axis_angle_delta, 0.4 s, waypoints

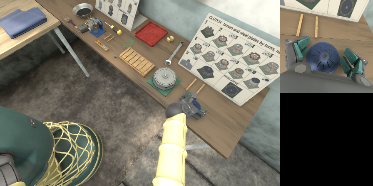R 876 -473 22, 73 -13 -67, -17 -99 0, 101. Base. Camera 507 -465 691, 27 33 -91, 74 -67 -2

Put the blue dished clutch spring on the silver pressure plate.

position: 0.1 0.3 1.9; gripper: 9.8
base: 0.0 0.0 0.0
